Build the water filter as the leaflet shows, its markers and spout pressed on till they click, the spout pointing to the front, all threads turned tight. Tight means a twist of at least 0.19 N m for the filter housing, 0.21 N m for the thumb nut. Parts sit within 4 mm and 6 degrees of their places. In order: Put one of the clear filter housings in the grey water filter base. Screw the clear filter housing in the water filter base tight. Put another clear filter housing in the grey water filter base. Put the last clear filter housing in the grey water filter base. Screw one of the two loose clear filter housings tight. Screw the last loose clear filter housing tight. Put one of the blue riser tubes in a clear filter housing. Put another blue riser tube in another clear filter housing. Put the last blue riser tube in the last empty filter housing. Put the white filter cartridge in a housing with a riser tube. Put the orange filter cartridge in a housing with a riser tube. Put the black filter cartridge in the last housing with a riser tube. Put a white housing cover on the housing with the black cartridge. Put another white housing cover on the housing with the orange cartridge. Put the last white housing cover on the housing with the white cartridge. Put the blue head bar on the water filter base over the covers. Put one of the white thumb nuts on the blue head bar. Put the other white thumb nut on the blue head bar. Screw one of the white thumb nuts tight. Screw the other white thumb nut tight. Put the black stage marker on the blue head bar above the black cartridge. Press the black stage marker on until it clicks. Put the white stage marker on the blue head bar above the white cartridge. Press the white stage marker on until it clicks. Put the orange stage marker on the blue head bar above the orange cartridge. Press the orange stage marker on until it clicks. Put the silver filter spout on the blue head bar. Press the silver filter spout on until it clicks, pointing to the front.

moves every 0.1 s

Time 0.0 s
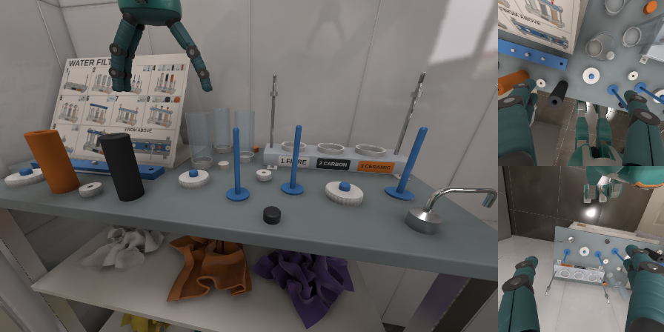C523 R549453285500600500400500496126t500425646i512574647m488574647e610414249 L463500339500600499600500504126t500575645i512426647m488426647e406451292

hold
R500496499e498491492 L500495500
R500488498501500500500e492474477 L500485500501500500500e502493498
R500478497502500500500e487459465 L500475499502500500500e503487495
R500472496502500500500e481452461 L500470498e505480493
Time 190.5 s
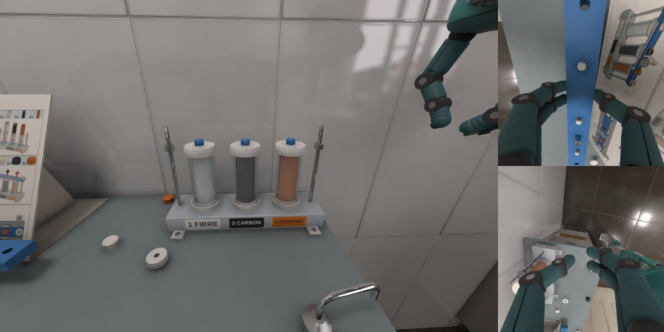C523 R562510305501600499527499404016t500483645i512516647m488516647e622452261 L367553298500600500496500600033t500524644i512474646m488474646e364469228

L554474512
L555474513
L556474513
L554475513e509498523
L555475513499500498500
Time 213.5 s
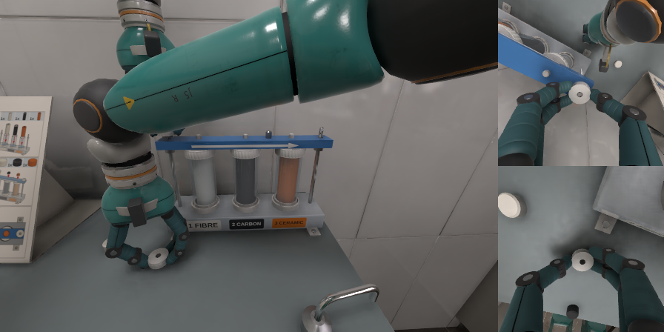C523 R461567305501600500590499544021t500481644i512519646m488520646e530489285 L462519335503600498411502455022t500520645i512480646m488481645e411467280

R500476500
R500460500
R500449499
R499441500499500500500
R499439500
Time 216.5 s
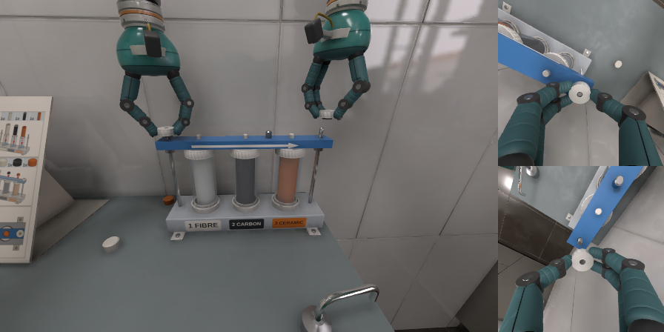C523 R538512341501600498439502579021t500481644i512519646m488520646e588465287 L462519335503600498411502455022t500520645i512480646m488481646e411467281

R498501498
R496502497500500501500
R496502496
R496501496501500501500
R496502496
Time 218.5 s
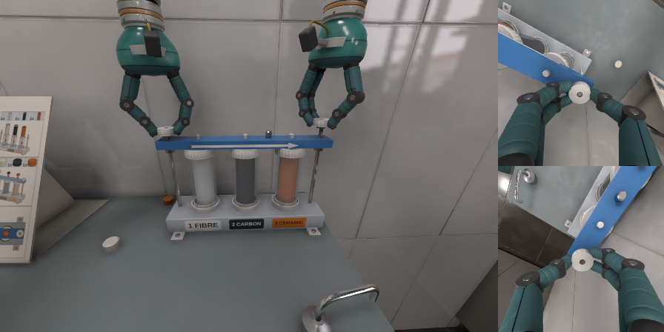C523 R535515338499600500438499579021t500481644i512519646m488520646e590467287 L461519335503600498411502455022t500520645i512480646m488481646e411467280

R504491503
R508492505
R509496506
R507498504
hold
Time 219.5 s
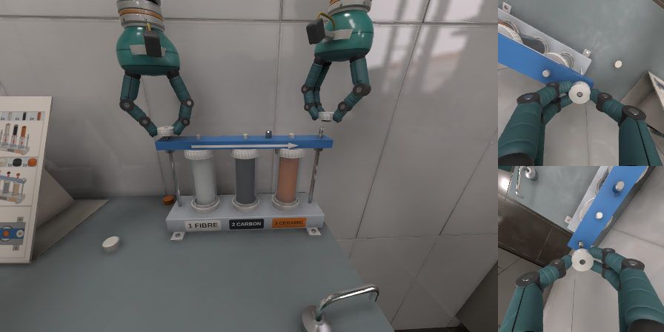C523 R537513340499600500439499579021t500481644i512519646m488520646e591466286 L461519335503600498411502455022t500520645i512480646m488481646e411467280

R496502496
R496502497
R496503498
R496504498
R497505498499500500500
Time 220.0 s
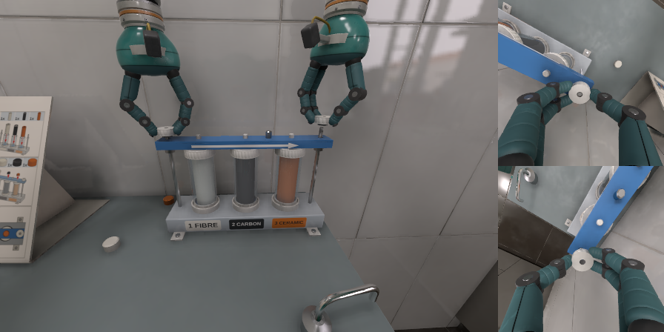C523 R535515338499600500439499579021t500481644i512519646m488520646e590466287 L461519335503600498411502455022t500520645i512480646m488481646e411467280

R498505498
R499505499
R500505500
R500505500
R500505500
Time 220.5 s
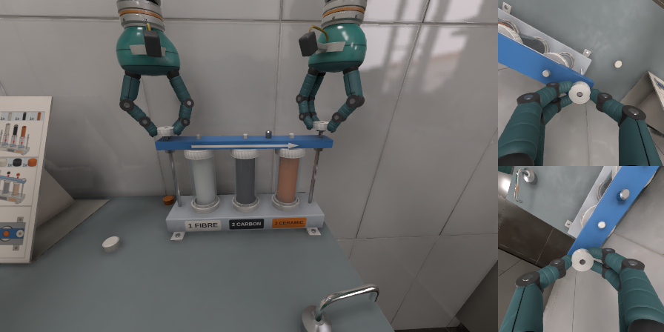C523 R535517338499600499439500579021t500481644i512519646m488520646e590468287 L461519335503600498411502455022t500520645i512480646m488481646e411467280

R500505500
R500505500
R500505501
R500505501
R500500500
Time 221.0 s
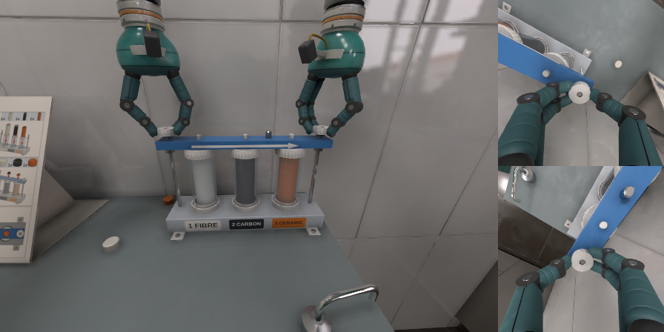C523 R535519338499600499439500579021t500481644i512519646m488519646e590469287 L461519335503600498411502455022t500520645i512480646m488481646e411467281

hold
hold
hold
hold
hold
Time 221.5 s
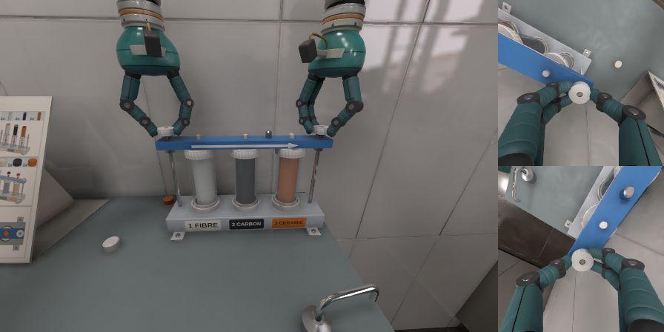C523 R535519338499600499439500579021t500481644i512519646m488519646e590469287 L461519335503600498411502455022t500520645i512480646m488481646e411467281

R499500501500522498500 L501500500501523501500
R499500502500545496500 L502500500502546503500
R499500502500555497500 L502500500502555502500
R500501502501556500500 L502500500501556500500t500480492i500516494m500515494
R500501502501556500500 L501500500500556500500t500478490i500518493m500516493
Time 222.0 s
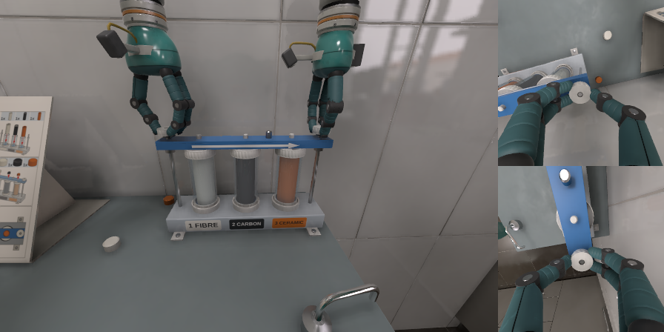C523 R535519338502600500518500598021t500480644i512518646m488519646e589468287 L462519335500600500407500537022t500520645i512481646m488482646e411467281

R500500501501556500500 L501500499500556500500t500475488i500519492m500518492
R501500501501556500500 L501500499500555500500
R501500501501557501500 L500500499500556500500m500517493
R501501501501556501500 L500500499500556501500
R501501500500555500500 L500500499500556501500
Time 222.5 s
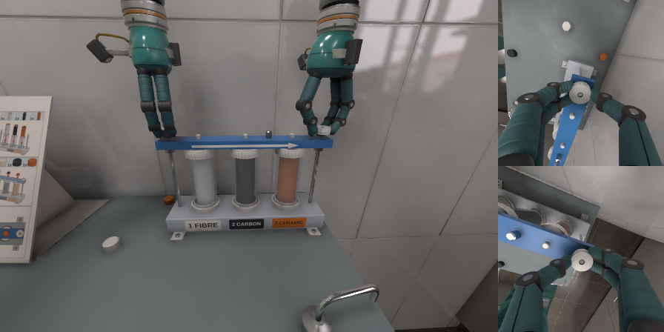C523 R534519338502600500594499535021t500480644i512518646m488519646e589468287 L462519335500600500485500599021t500520645i512481646m488482646e411467281

R501500500500556500500 L500500499500556500500
R501501500500556500500 L499500499500555500500
R501501500501556500500 L499500499500556500500
R501500499501556500500 L499500500500556501500
R501500499500555500500 L499500500500555501500
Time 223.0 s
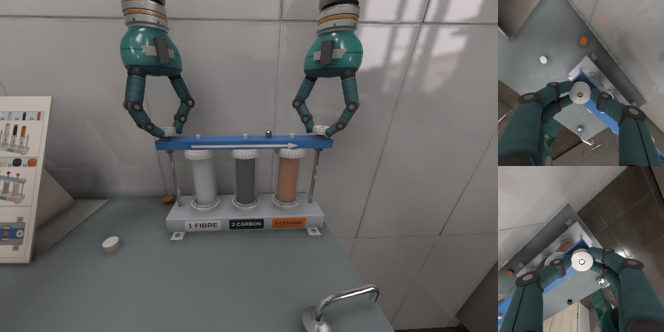C523 R535519338502600500578498437021t500480644i512518646m488519646e588468287 L462519335500600500577500564021t500520645i512481646m488482646e411467281

R500501499500555500500 L499500500500555500500
R500501499500555500500 L499500500500555500500
R500500499501555500500 L498500500500555500500
R499500499501556500500 L499500500500556500500
R499501499501556500500 L499500501500556500500
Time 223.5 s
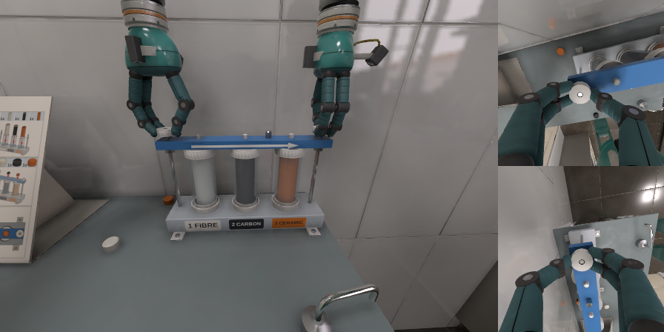C523 R535519338502600500486500401021t500480644i512518646m488519646e588468287 L462519335500600499594500466021t500520645i512481646m488482646e411468281

R499501499500555501500 L499500501500555500500
R499500499500555501500 L499500501500555500500
R498500499501555500500 L499500501500556500500
R498501500501555500500 L499500501500556500500
R498501500501555500500 L500500501500555500500
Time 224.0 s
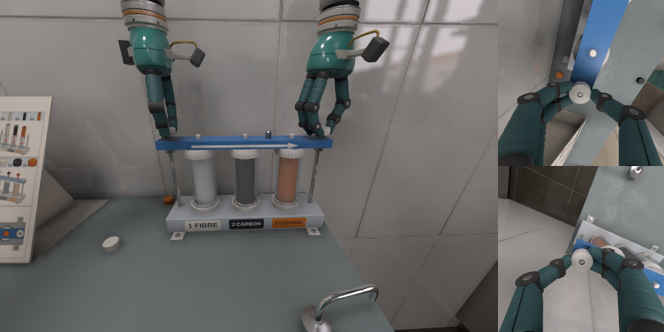C523 R535519338502600499408502461021t500480644i512518646m488519645e588468288 L462519335500600499520499402021t500520645i512481646m488482646e411468281

R498500500501556501500 L500500501500555500500
R498500500501556501500 L500500501500556499500
R498501501501551500500t500518493i500486495m500486495 L500500501500552499500t500481492i500514495m500513495
R498501501500532500500t500506498i500495499m500495499 L501500501500533500500t500493498i500505499m500505499
R499500501500508500500t500499500i500501500m500501500 L501500501500508500500t500501500i500499500m500499500
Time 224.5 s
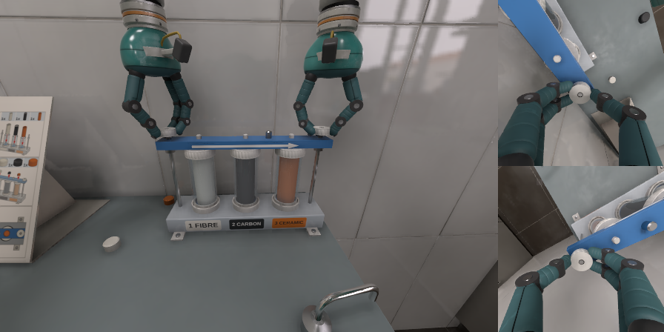C523 R535519338502600499408503538023t500479645i512518646m488519646e588469288 L462519335500600500443500418023t500521645i512481646m488481646e411468281

R499501501500479500500t500498500i500502500m500502500 L501500501500479500500t500502500i500498500m500498500
R499501501500456500500t500498500i500504500m500504500 L501500501500456500500t500503500i500497500m500497500
R500501501499446500500t500498500i500504500m500504500 L500500500500447500500t500503500i500496500m500496500
R500500501499444500500 L500500500500445500500
R500499500499444500500t500499499 L500500500500444500500
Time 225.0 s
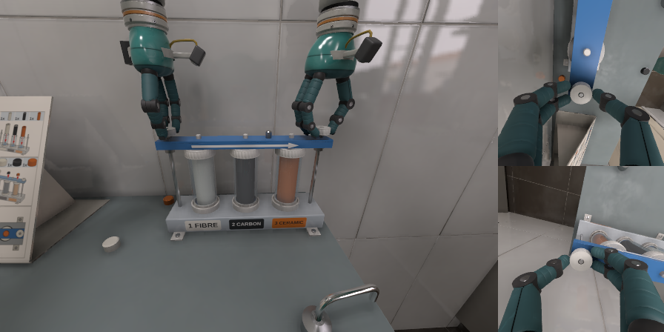C523 R535520338502600499410502457031t500475645i512523646m488523646e588469287 L462519335500600500523500403031t500525645i512476646m488477646e411468281

R500499500499445500500t500499500i500503500m500502500 L500500500500444500500t500501500i500498500m500498500
R500500500500445500500 L500500500500445500500t500501500m500498500
R500501500500445500500t500499501m500502501 L500500500500445500500t500501500i500498500m500498500
R500500500499445499500 L500500500500445500500
R500500500499444499500t500499500 L500500500500444500500
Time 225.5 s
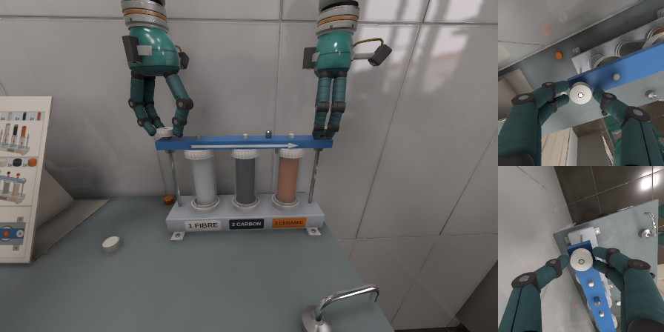C523 R535519338502600499491500400034t500474645i512525646m488526647e588468287 L462519335500600499595500470035t500527646i512474646m488475646e412468281

R500500500499444500500t500499500 L499501500500444500500
R500500500499445500500 L499501500500445500500
R500500500500445500500 L500500500500445500500
R500500500500444500500 L500500500500444500500
R500500500499444500500 L500500500500444500500
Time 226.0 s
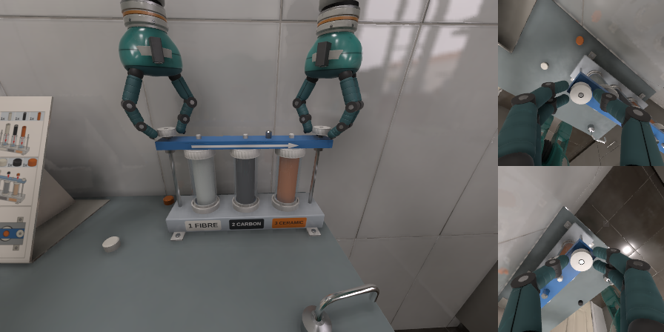C523 R535519338502600500581498441035t500473645i512525646m488526647e588468287 L462519335500600499575500567035t500527646i512474646m488475646e411468281

R500500500499444500500 L500500500500444500500
R500500500499444500500 L500500500500444500500
R500500500499449500500 L500500500500449500500
R500500499500467500500 L500500500500467500500
hold
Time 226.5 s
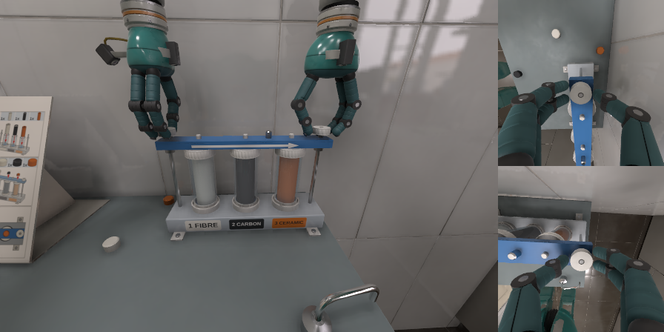C523 R535519338502600499598498518035t500473645i512525646m488526647e588468287 L462519335500600500503500600035t500527646i512474646m488475646e411467281

hold
hold
R500501501499477500500 L500500500500477500500
R500501501499454500500 L500501500500454500500
R500500500499446500500 L500501500500445500500
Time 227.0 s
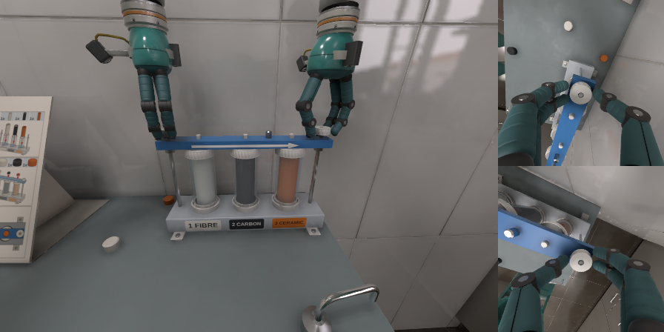C523 R535520338502600499582499557035t500473645i512525646m488526647e588469287 L462519335500600500461500592035t500527646i512474646m488475646e411467281

R500500500500445500500 L500500500500445500500
R500500500500444500500 L500500500500444500500
R500500500499444500500t500504500i500497500m500496500 L500500500500444500500t500496500i500503500m500503500
R500500500499445500500t500505500i500496500m500495500 L500500500500445500500t500495500i500509500m500504500
R500500500500445500500m500495500 L500500500500446499500t500495500
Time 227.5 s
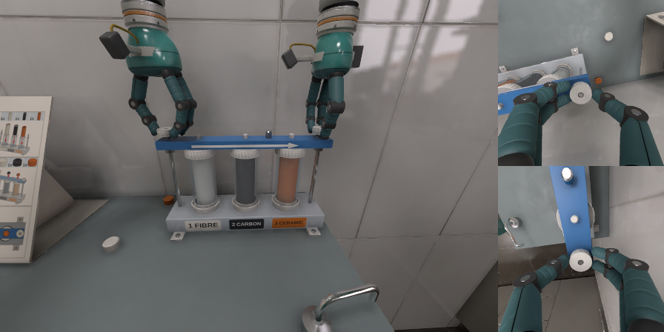C523 R535520338502600499493501600030t500476646i512523646m488523647e588469287 L462519335500600500401500514029t500524646i512478646m488477646e411467281

R500500500500445500500t500499500i500496501m500495500 L500500500500445499500t500498500i500504500m500504500
R500500500500449500500t500499500i500496501m500495500 L500500500500448500500t500501500i500499500m500504500
R500500501499468500500i500496500 L500500500500468500500t500501500
R500500500499492500500t500505499i500497499m500497499 L500500500500492500500t500499499i500501500m500501500
R500500500500521500500t500515495i500491496m500491496 L500500500500521500500t500488496i500508498m500505498
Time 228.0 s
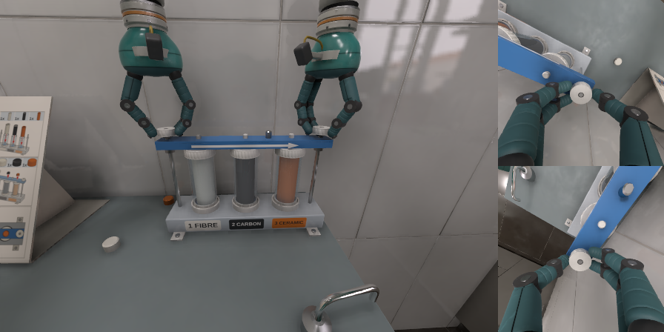C523 R535519338502600499443502582025t500476646i512519646m488518647e588469287 L462519335500600500408500461027t500524646i512479647m488480646e411467281

R500500500501544500500t500523491i500485494m500485494 L500500500500544500500t500482494i500513496m500510497
R500500500501554500500t500523490i500485494m500483493 L500500500500554500500t500487496i500510497m500507498
R500500500501556500500t500523490i500484494m500482493 L501500500500556500500t500486495i500511496m500509497
R500500500500555500500t500525489i500482493m500480492 L501500500500555500500t500483493i500513495m500511496
R500499500500555500500 L501500500500556500500t500482493i500514495m500512496
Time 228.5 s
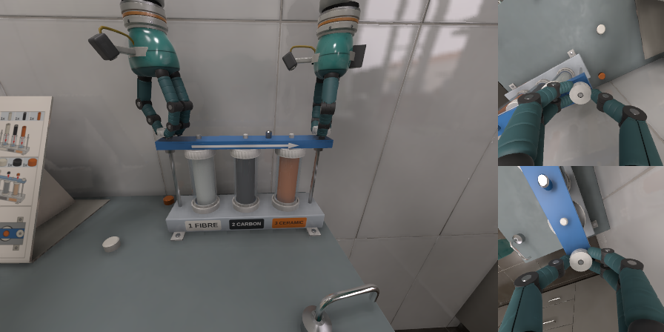C523 R535520338502600499538500593022t500478645i512517646m488517646e589469287 L462519335501600500417501556022t500521645i512481646m488482646e411467281

R500499500501555500500 L500500500500555500500t500480491i500516494m500514495
R500500500501556500500 L500500499500555500500t500481493i500515495m500513496
R500500500501556500500 L500500499500556501500t500483493i500514495m500512496
R500499501501555500500 L500500500500556501500t500481493i500514495
R500499501501556500500 L500500500500555500500t500478491i500516494m500514495
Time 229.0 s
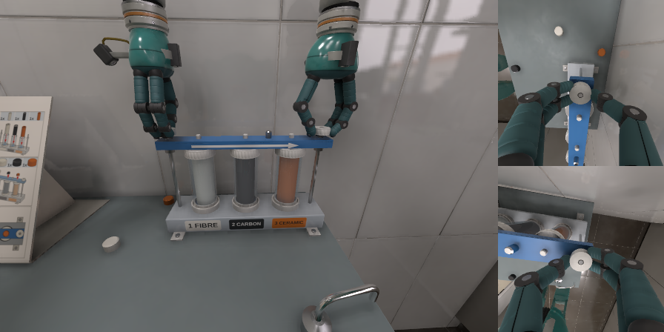C523 R535520338502600499599498515022t500478645i512517646m488517646e588469287 L462519335500600499506501600022t500521645i512482646m488482646e412468281

R500500501500556500500 L500499500500555500500t500480492
R500500501500555500500 L499500500500555500500t500483493i500513495m500511496
R500499500501556500500 L499500500500556500500t500481493i500514495m500512496
R500499500501555500500 L499500500501556500500t500483493i500513495
R500500501501556500500 L499500500501556500500t500480492i500515494m500514495
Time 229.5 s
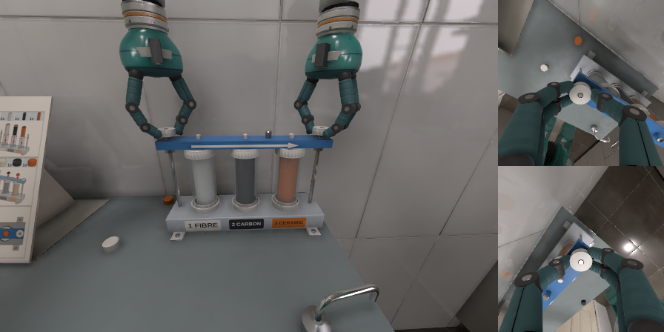C523 R535520338502600499564498423022t500479645i512517646m488517646e588469287 L462519335500600500589500546022t500521645i512482646m488482646e411468281

R500500501501555500500 L499500500500555500500t500477490i500517493m500516494
R500500500501555500500 L499500500500555500500t500475488i500519492m500517493
R500500500500556500500 L499500501500555500500
R500499500500556500500 L499499501500555500500t500475489
R500499500501555500500 L499499501500555500500i500519493
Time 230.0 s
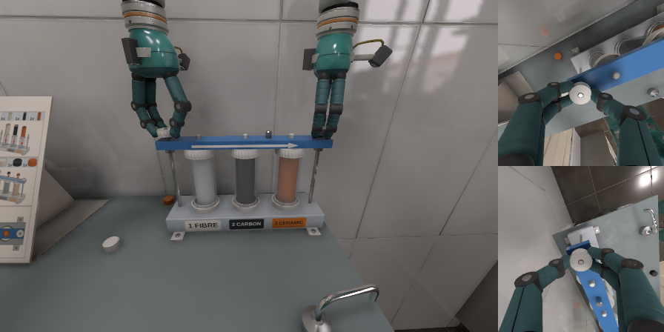C523 R535520338502600499466500406022t500479645i512517646m488517646e588469287 L462519335500600499585499448021t500521645i512482646m488482646e411468281

R500500500501556500500 L499499501501556500500
R500500500500556500500 L500499501501556500500
R500500500500555500500 L500499501500555500500
R500500500501555500500 L500499501500555500500
R500499500501556500500 L500499501500556500500
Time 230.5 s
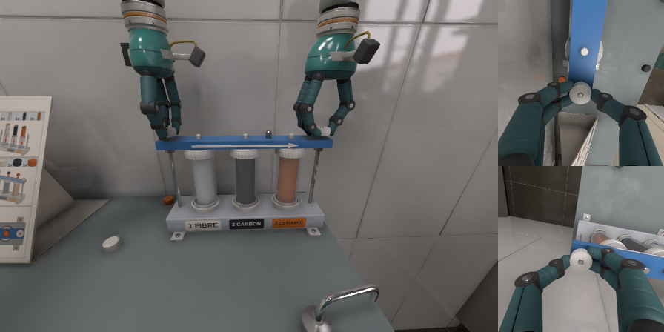C523 R535520338502600499402502481022t500479645i512517646m488517646e588469287 L462520335500600499499499400021t500521645i512482646m488482646e411468281

R500499500500555500500 L500499501500556500500
R500500500500552500500 L500499501500552500500
R500500500501533500500 L500499501500532500500
R500499500500512500500 L501499501500512500500
hold
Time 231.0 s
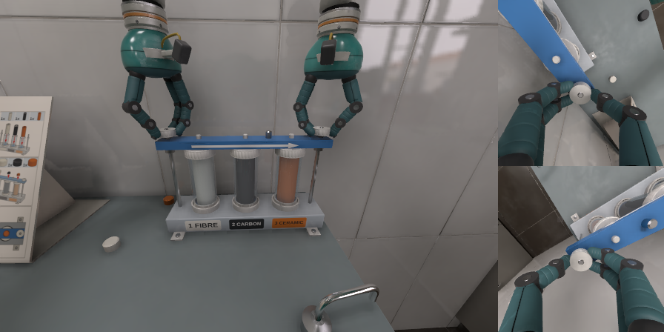C523 R535520338502600499408502540022t500479645i512517646m488517646e589469287 L462520335500600499442499419021t500521645i512482646m488482646e411468281

hold
hold
hold
hold
hold
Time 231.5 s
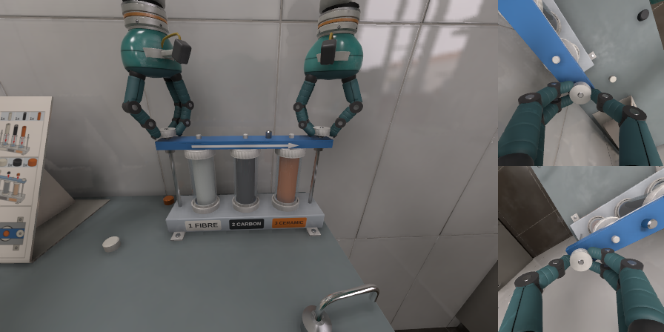C523 R535520338502600499408502540022t500479645i512517646m488517646e589469287 L462520335500600499442499419021t500521645i512482646m488482646e412468281

hold
R499498500t500513496i500491497m500490497 L501499500501499499500t500487495i500510496m500509497
R499498500501495499500t500499500i500499500m500499500 L500499500501494499500t500499500i500501500m500501500
R499498500500476500500t500499500i500501500m500501500 L500499500500476499500t500502500i500499500m500499500
R500498500500457500500t500498500i500503500m500503500 L501499500500456500500t500502500i500497500m500497500
